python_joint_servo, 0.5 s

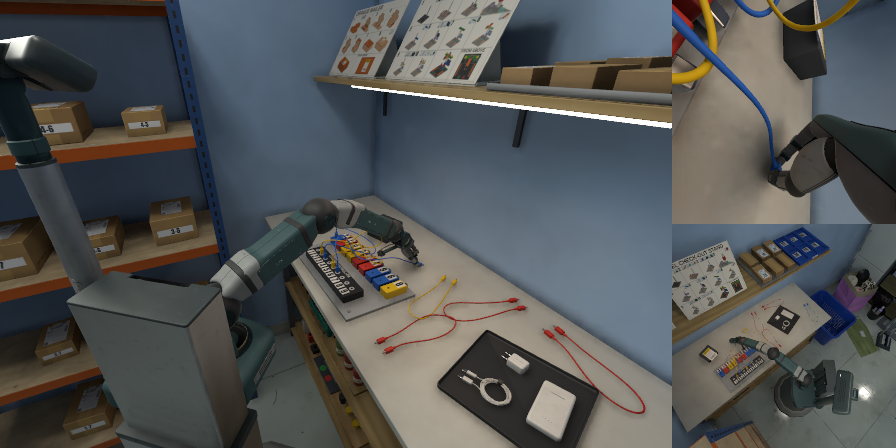R joints 33 61 62 11 -48, 702 -439 16, 0 -54 -84, 100 6 -3, 1, tips 15 33 124, 17 56 126, 7 43 70. Torso joints 603. Base. Camera -438 -438 742, 86 25 -45, 26 -96 -3
arm.servo_j([0.580, 1.069, 1.082, 0.189, -0.838])
arm.gripper.move(0.001)
arm.move_thumb(0.015, 0.033, 0.124)
arm.move_index(0.017, 0.056, 0.126)
arm.move_middle(0.007, 0.043, 0.070)
torso.move(0.603)
base.move(0.000, 0.000, 0.000)

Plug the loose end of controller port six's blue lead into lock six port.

arm.servo_j([0.580, 1.031, 1.094, 0.209, -0.818])
arm.gripper.move(0.000)
arm.move_thumb(0.016, 0.049, 0.119)
arm.move_index(0.019, 0.039, 0.120)
arm.move_middle(0.007, 0.043, 0.065)
